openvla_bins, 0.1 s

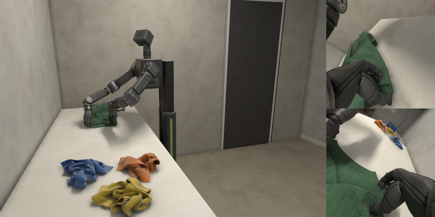R -584 132 1820, 2 97 24, 22 23 -95, 45, tips 13 11 104, 18 68 105, 3 68 105, -11 69 103, -23 70 92. L -396 120 1849, 1 97 24, 35 22 -91, 45, tips 13 -10 104, 18 -68 105, 3 -69 105, -11 -69 102, -24 -71 92. Base. Camera 1372, -2 -97 -24

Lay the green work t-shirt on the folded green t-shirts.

128 129 128 128 128 128 145 128 128 128 128 128 128 128 128 128 128 128 128 128 128 128 128 129 128 128 128 128 145 128 128 128 128 128 128 128 128 128 128 128 128 128 128 128 128 128 128
